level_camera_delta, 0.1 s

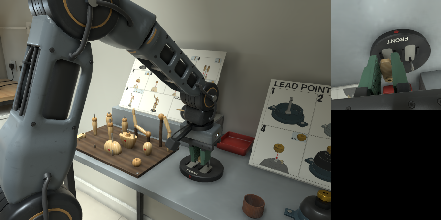R 109 319 579, 12 98 14, -79 1 61, 19. Base. Camera 387, 1 31 95, 100 -3 0

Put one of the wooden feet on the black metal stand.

R510506515500500500481 B500500500
